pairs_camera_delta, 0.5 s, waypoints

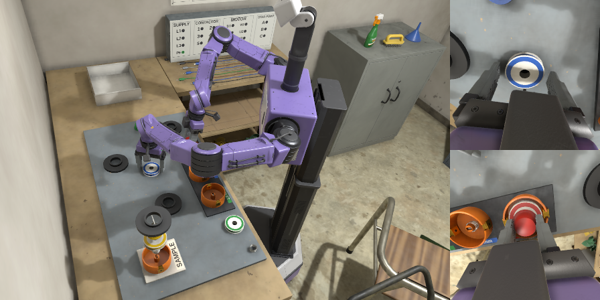R -149 -42 1466, -25 75 62, -37 -66 65, 38. L -300 66 1414, -10 73 68, 98 17 -4, 86. Base. Camera 1078, 9 -73 -68

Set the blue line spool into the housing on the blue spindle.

R: position x=-1 y=+10 z=+9 grip=-38 | L: position x=+0 y=+1 z=+0 grip=-40 | base forward=+0 left=+0 turn_left=+0.0
